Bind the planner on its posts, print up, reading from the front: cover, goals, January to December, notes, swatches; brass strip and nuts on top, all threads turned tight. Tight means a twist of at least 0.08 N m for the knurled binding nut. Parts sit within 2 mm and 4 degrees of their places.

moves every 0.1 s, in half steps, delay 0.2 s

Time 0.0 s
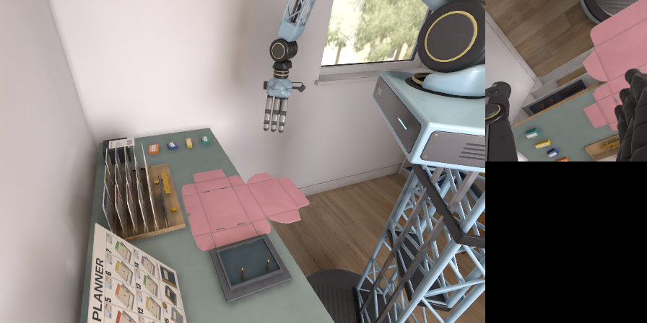C534 R541616514500600500478500402152t500408676i530590678m500590678r470590678e571439485

hold
Ri500503499r500503499
Ri500513494r500513494
Ri500520490r500520490
Ri500527483r500527483
Ri500521485r500521485
Ri500513490r500513490
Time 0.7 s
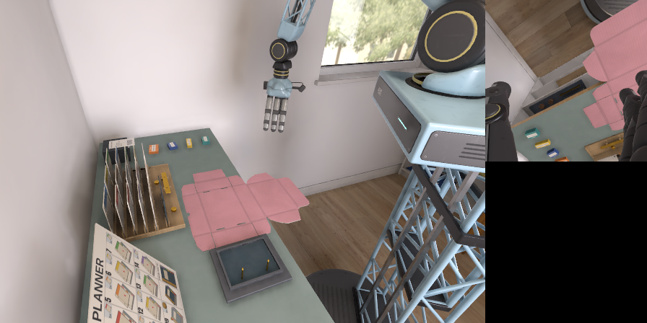C534 R541616514500600500478500402152t500408676i530606671m500590678r470606671e571439485

Ri500507494r500507494
hold
hold
R497496485500494500500t500504500m500497500
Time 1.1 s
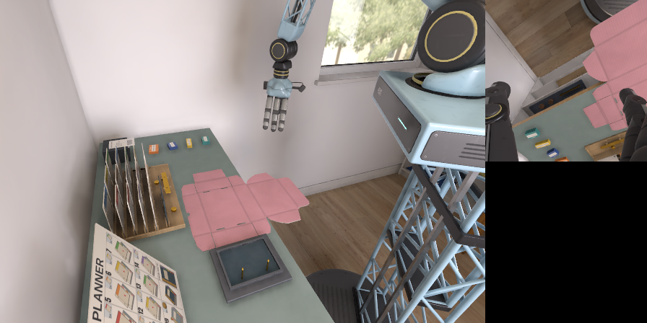C534 R541616514500600500478500402152t500407676i530623658m500590678r470623658e571439485

R489492461500486500500t500507500i500502498m500493500r500502498
R481488435500478500500t500510500m500490500
R474486415500472500500t500510499m500490499
R472484407500468500500t500509499m500490499
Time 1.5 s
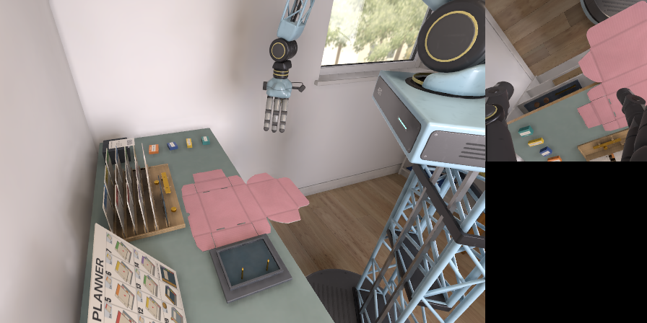C534 R539614507500600500488500401144t500415676i530622660m500582679r470622660e569437482

R473482404500468500500t500508500m500490500
R471482405500468500500t500507500m500490500
R471482405499468498500t500507500m500490500
R471482405499466498500t500507500m500489500
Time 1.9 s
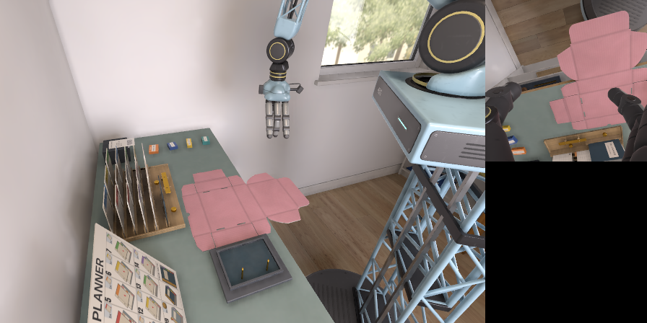C534 R533611487500600501511501401121t500425676i530622660m500569678r470622660e561431470

R473482404499466498500t500507500m500489500
R473482404498468501500t500508500m500489500
R471482405498468501500t500508500m500489500
R471484405499468498500t500509499m500489500
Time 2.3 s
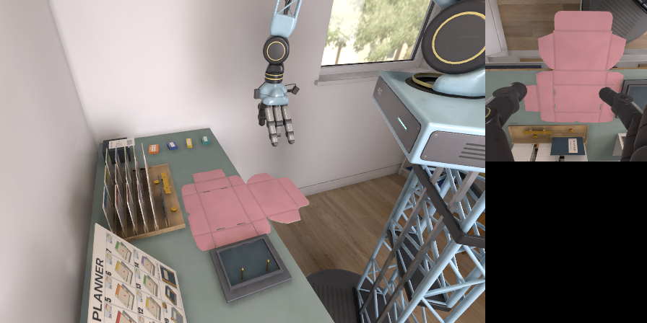C534 R527607469500600501533501406102t500432676i530622660m500557678r470622660e555427460

R471484405499468498500t500509499m500489500
R473484404500466500500t500509500m500489500e478484435
R474482405498466501500t500509500m500488500e481484435
R473482404498468501500t500509500m500488500e484484440
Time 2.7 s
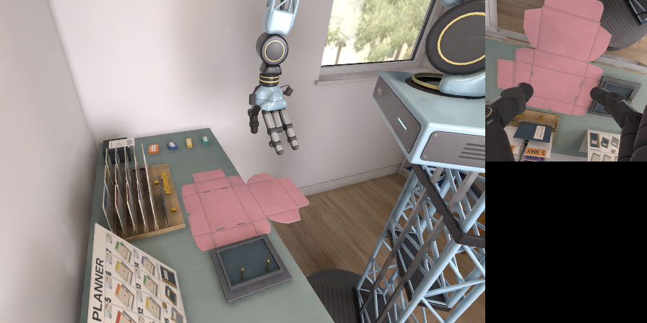C534 R521604448500600501554500416079t500442676i530622660m500544678r470622660e549423446

R471482405499468498500t500510500m500488500e488488445
R475486417499470498500t500511500m500489500
R481488435498476501500t500512500m500489500
R488492459498486501500t500512500m500489500
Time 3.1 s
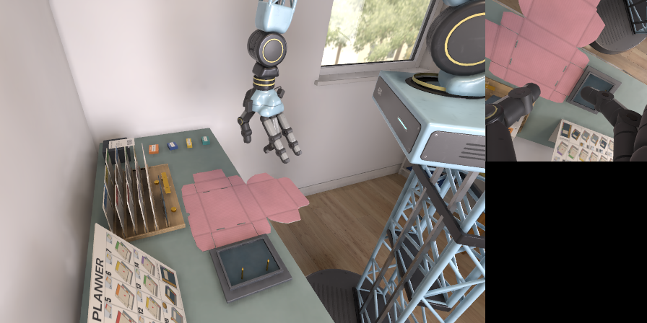C534 R515600428500600501573500432054t500452676i530622660m500530678r470622660e545419432

R496496484t500512500m500489500
Rt500512500m500495500
Rt500512500m500496500
Rt500512500
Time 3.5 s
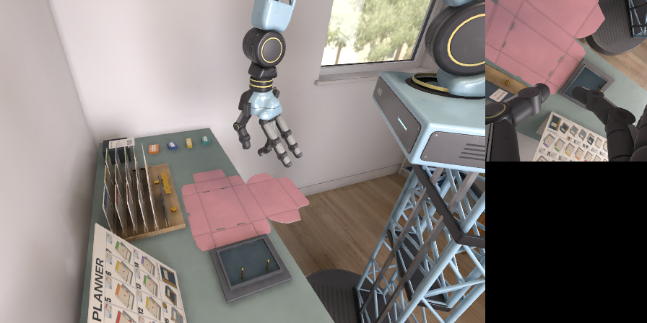C534 R513598421500600500579500439025t500468676i530622660m500516678r470622660e544418427

Rt500512500
Rt500503499m500494498
Rt500501500m500499500
R500500500t500502500m500501500
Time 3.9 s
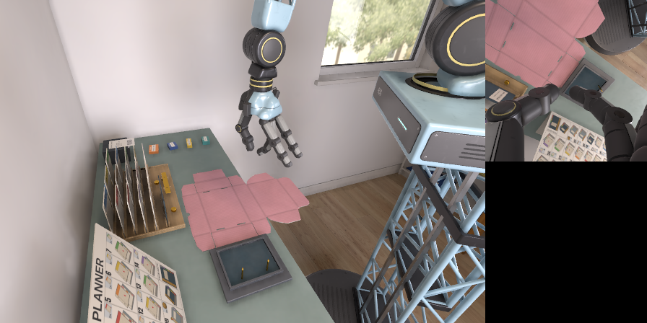C534 R513598421500600500579500439010t500480676i530622660m500513678r470622660e544418427

Rt500502499m500498499
Rt500509497i500500499m500487495r500500499
Rt500501500i500503497m500501500r500503497e512504503
Rm500503501
Rt500500502i500505496m500508503r500505496e522506506
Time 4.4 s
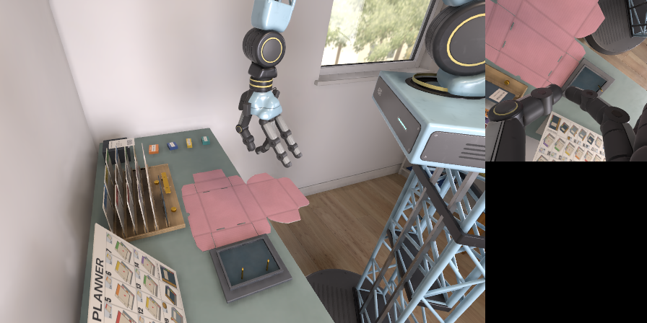C534 R513599421500600500579500439000t500484674i530619662m500506675r470619662e545419427

Rt500501501i500505496r500505496e525506507
Ri500504496r500504496e527508507
R500498500e526508506
R500498500i500503497r500503497e529510506
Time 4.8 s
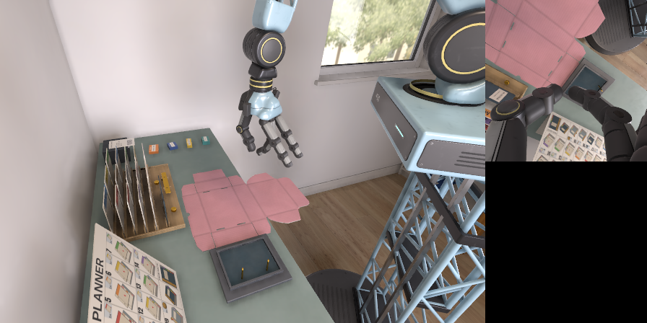C534 R513599421500600500579500439007t500483676i530623659m500514678r470623659e550420428

Re532512507
Re533514506
Re535514504
Re537516503
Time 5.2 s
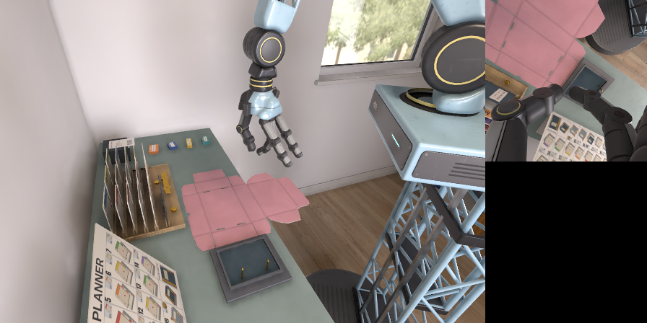C534 R513598421500600500579500439007t500484676i530622659m500514678r470622659e556422429

Re540518501
Re540520498
Re542520497
Re543522494
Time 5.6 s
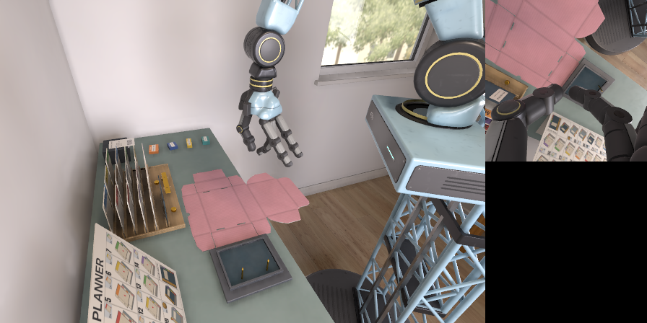C534 R513598421500600500579500439007t500484676i530623659m500514678r470623659e562425429

Re543524491
Re542524490
R498498501e539524486
Re538524485
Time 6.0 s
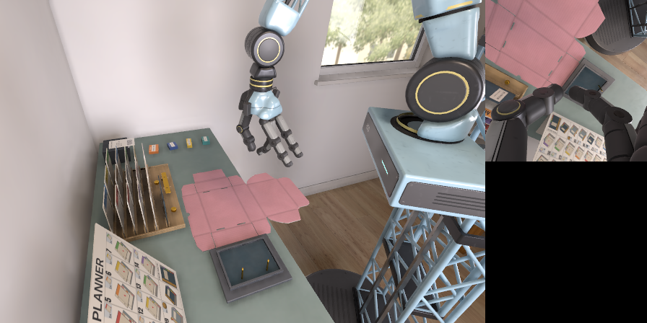C534 R513598421500600500579500438007t500484676i530623659m500514678r470623659e571430427

Re537526483
Re538526480
Re535528477
Re534528476
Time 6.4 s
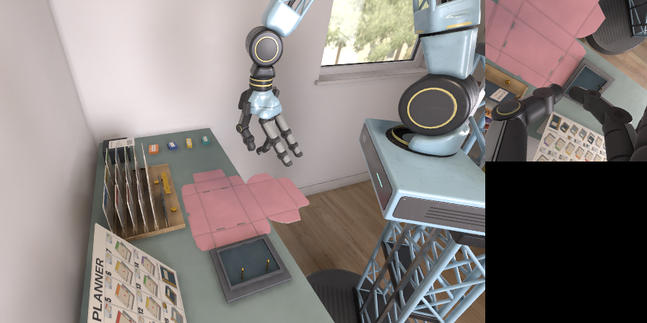C534 R513598421500600500579500439007t500484676i530623659m500514678r470623659e580435424

Re534530476
Re533530474
Re532530472
Re530532473
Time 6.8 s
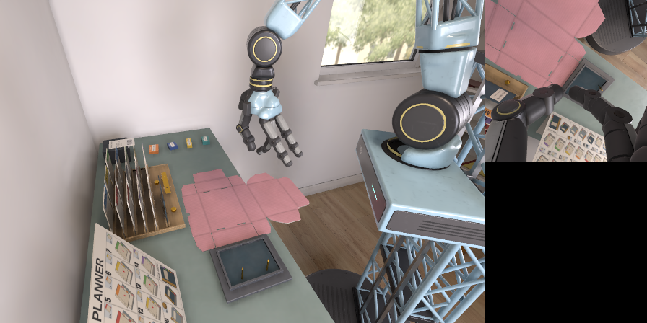C534 R513598421500600500579500438007t500484676i530623659m500514678r470623659e588441419

Re529534472
Re529534469
Re527534469
Re526534471
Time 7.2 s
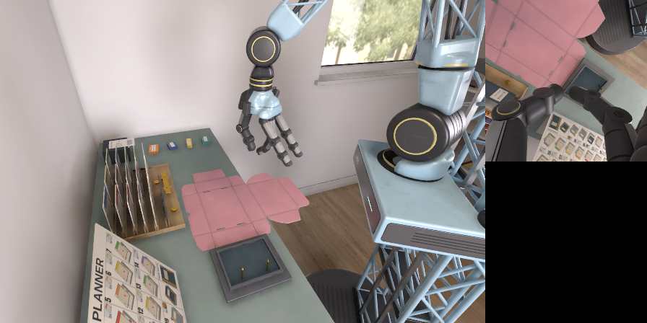C534 R513598421500600500579500438007t500484676i530623659m500514678r470623659e596449411

R500502500e525536473
Re523538471
Re523538471
Re522538472
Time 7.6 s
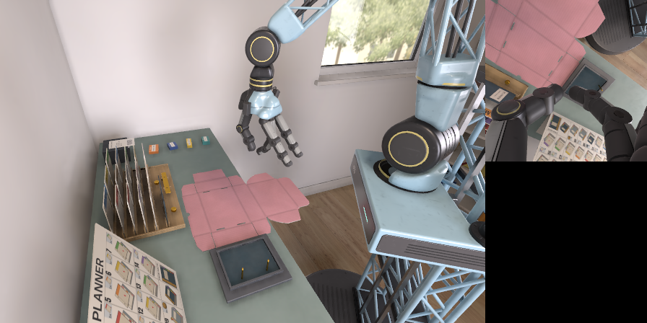C534 R513598421500600500579500438007t500484676i530623659m500514678r470623659e600455406

Re520536476
Re516530481
Re511524485
Re508522487
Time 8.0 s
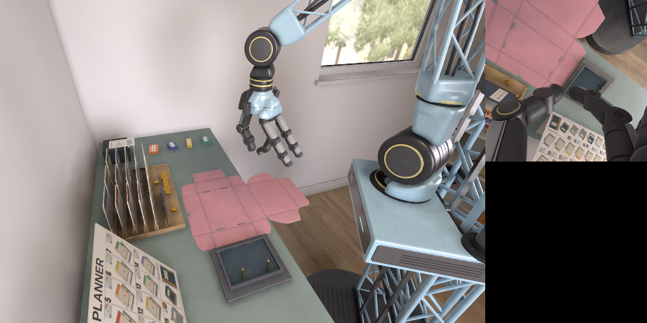C534 R513598421500600500579500438007t500484676i530623659m500514678r470623659e605463399

Re507520490
R500502500e509518491
Re505514494
hold
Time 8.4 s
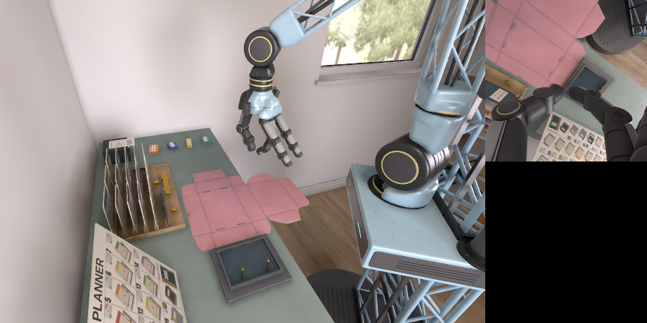C534 R513598421500600500579500438007t500484676i530623659m500514678r470623659e608468396

Re502508496
hold
hold
hold
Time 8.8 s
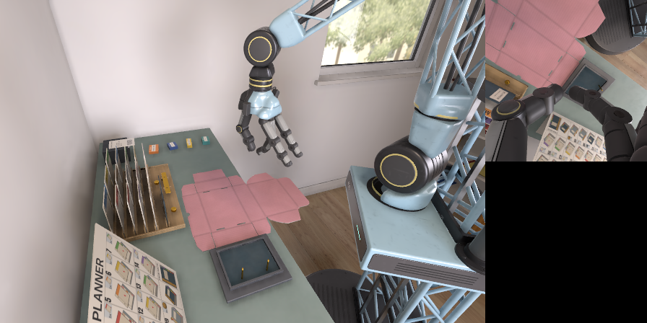C534 R513599421500600500579500438007t500484676i530623659m500514678r470623659e609471395

hold
B497500500
B485500500
B469500500
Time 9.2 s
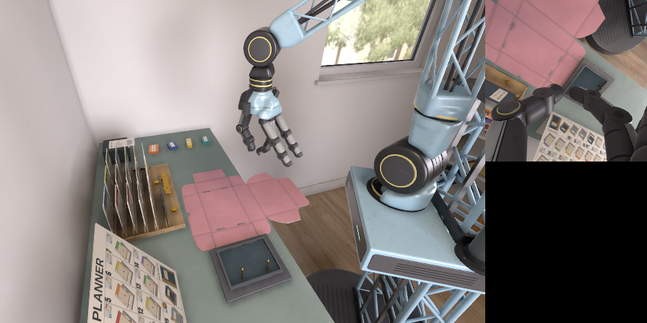C534 R513599421500600500579500438007t500484676i530623659m500514678r470623659e609471395

B456500500
B450500500
B452500501
B461500501
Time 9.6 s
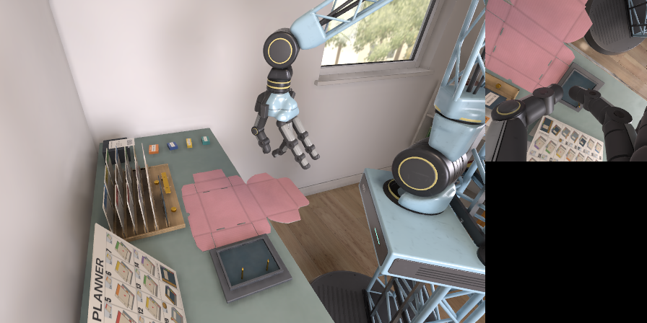C534 R527598418500600500579500438007t500484676i530623659m500514678r470623659e620471392

B476500500
B491500498
B499500493
B500500486
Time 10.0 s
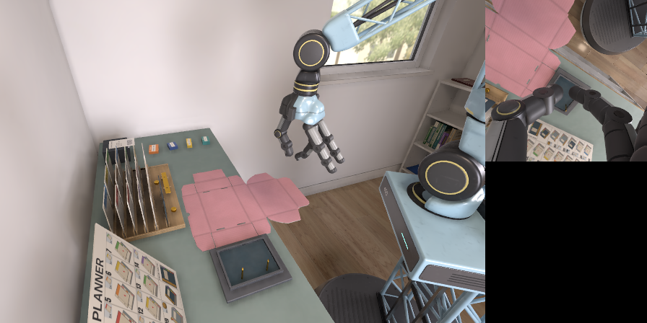C534 R541598415500600500579501438007t500484676i530623659m500514678r470623659e636471388

B500500477
B500500468
B501500460
R501500502 B501500453
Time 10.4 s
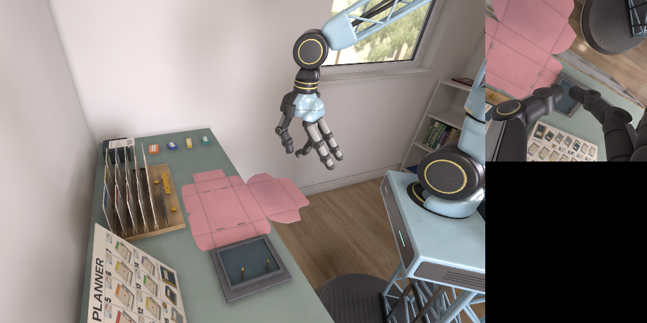C534 R542598420500600500576500435007t500484676i530623659m500514678r470623659e636471389

B500500447
B500500441
R501500502 B500500435
B500500430
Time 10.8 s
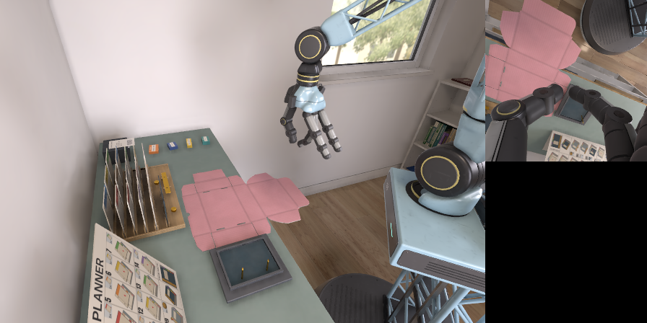C534 R549599439500600500564500423007t500484676i530623659m500514678r470623659e637471393

B500500427
B500500424
B500500422
B500500421
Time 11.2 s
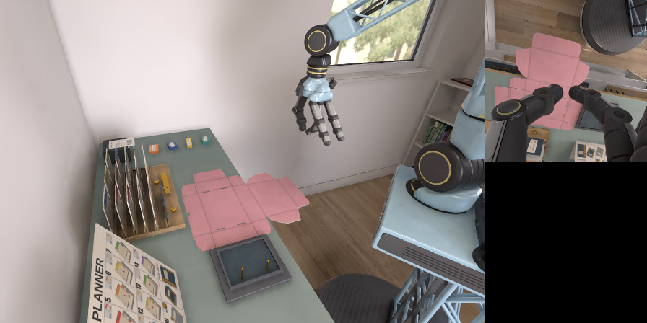C534 R563599462500600500546500411007t500484676i530623659m500514678r470623659e638471398

B500500421
B500500421
B500500423
B500500426
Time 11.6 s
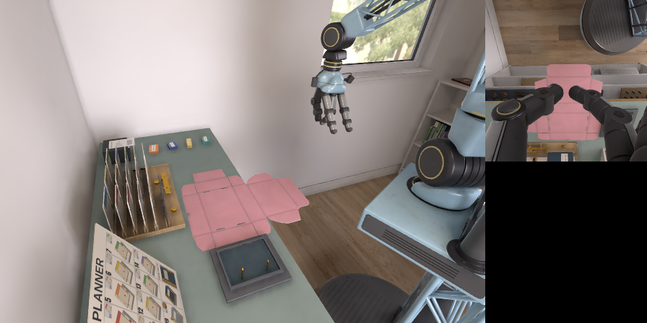C534 R580599480500600500526500404007t500484676i530623659m500514678r470623659e640471401

B500500429
B500500433
B500500439
B500500445
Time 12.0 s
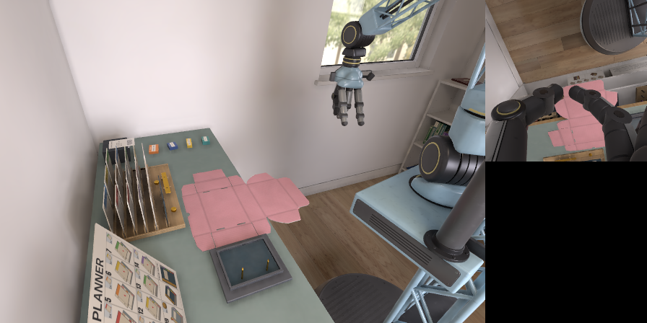C534 R601599494500600500505500400007t500484676i530623659m500514678r470623659e644471404

B500500451
B500500458
B500500466
B500500473
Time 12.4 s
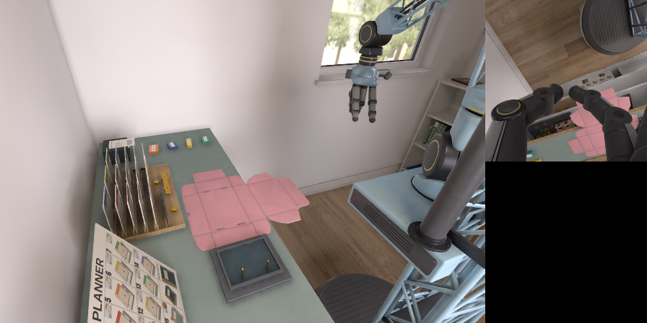C534 R619599502500600500489500401007t500484676i530623659m500514678r470623659e646471406

R497500500 B500500481
B500500490
B502500498
B508500500
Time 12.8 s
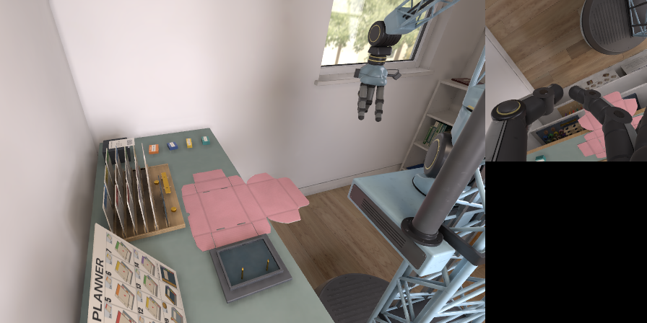C534 R627599504500600500482500402007t500484676i530623659m500514678r470623659e648471407

B517500501
B527500500
B536500500
B543500500
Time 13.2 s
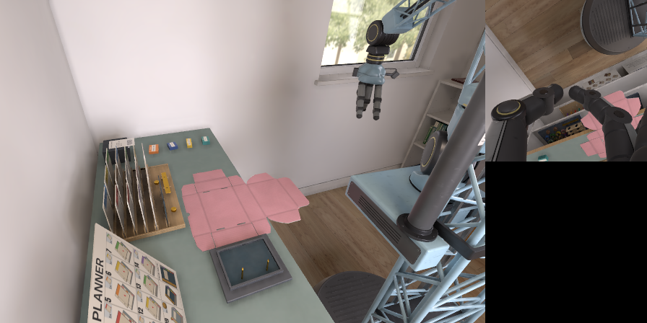C534 R625599511500600500482500402007t500484676i530623659m500514678r470623659e646471414

B550500500
B557500500
B562500499
B566500499
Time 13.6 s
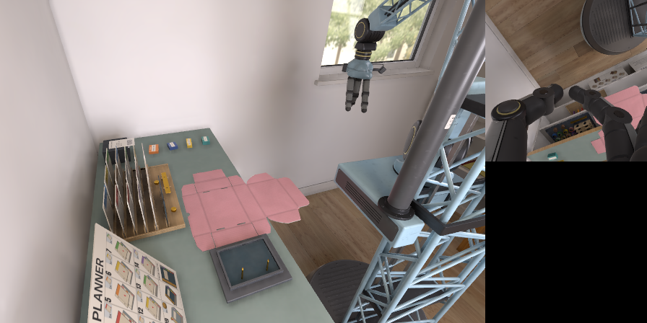C534 R621598528500600500482500402007t500484676i530623659m500514678r470623659e643471428

B569500499
B571500499
B572500499
B571500499
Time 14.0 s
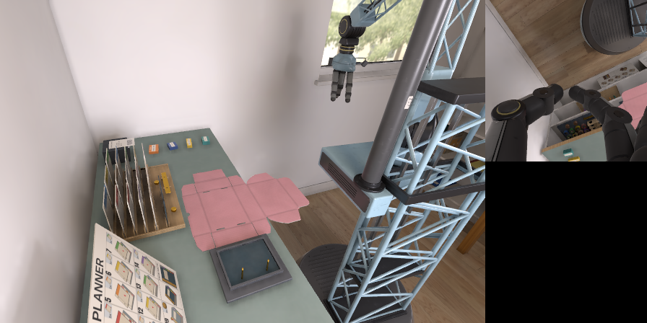C534 R613599559500600500481500402007t500484676i530623659m500514678r470623659e634471462

B568500499
B564500499
B560500500
B555500500
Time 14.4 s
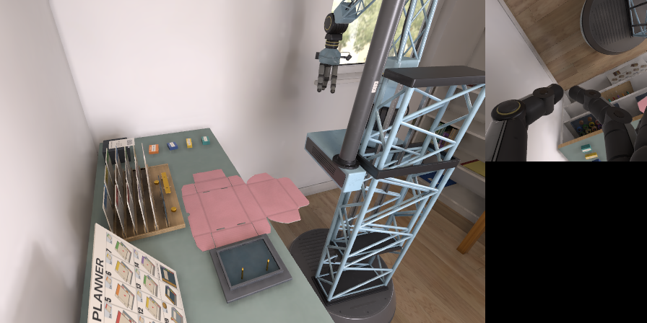C534 R606599588500600500481500402007t500484676i530623659m500514678r470623659e627471490

B548500499
B540500499
B532500500
B523500500
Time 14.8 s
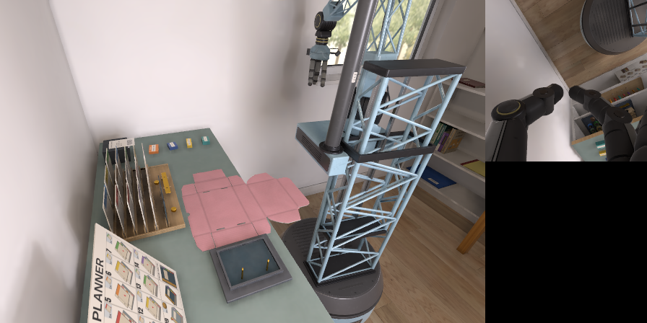C534 R601599608500600500481500402007t500484676i530623659m500514678r470623659e622471511

B514500500
hold
B501500504
B501500509
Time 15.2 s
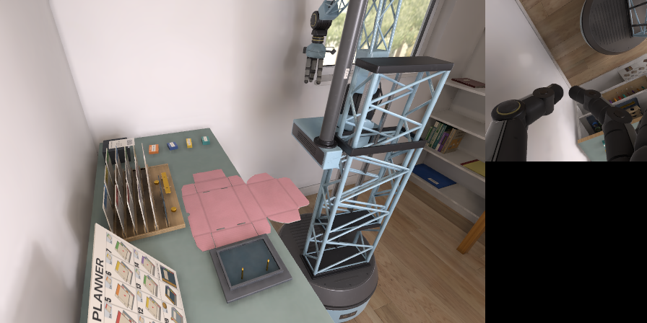C534 R599599615500600500481500402007t500484676i530623659m500514678r470623659e620471517

B502500516
B503500522
R499500498500498500500 B505500528
B506500533
